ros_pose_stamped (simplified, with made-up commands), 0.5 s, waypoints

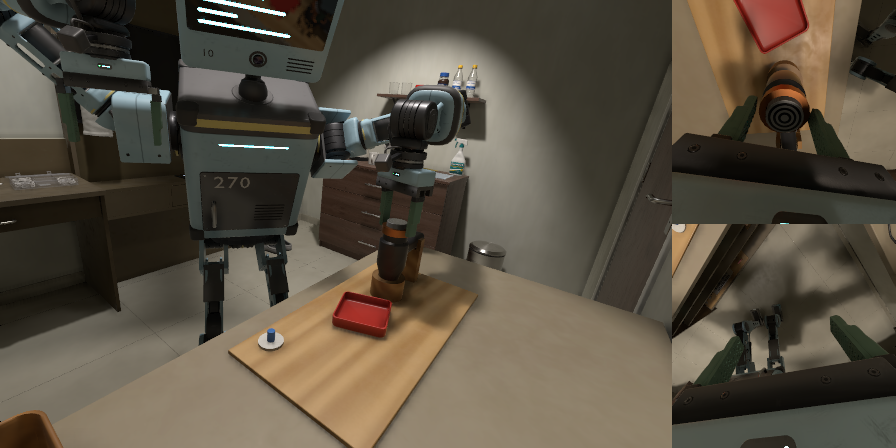R 349 -255 308, 0 0 -100, 0 -100 0, 110. L 477 247 172, 0 0 -100, -97 -24 0, 66. Base. Camera 1013 -116 375, -87 37 -32, 36 93 9
right_pose: {position: {x: 0.3488, y: -0.2549, z: 0.3083}, orientation: {x: 1.000, y: 0.000, z: 0.000, w: 0.000}}
right_gripper: {position: 0.1100}
left_pose: {position: {x: 0.4773, y: 0.2468, z: 0.1716}, orientation: {x: 0.787, y: -0.617, z: 0.000, w: 0.000}}
left_gripper: {position: 0.0656}
base: {forward: 0.0000, left: 0.0000, turn_left: 0.000}

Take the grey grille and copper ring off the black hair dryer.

right_pose: {position: {x: 0.3488, y: -0.2549, z: 0.3084}, orientation: {x: 1.000, y: 0.000, z: 0.001, w: 0.000}}
left_pose: {position: {x: 0.4771, y: 0.2470, z: 0.1835}, orientation: {x: 0.787, y: -0.617, z: 0.000, w: 0.000}}
left_gripper: {position: 0.0716}
base: {forward: -0.0001, left: 0.0000, turn_left: 0.000}
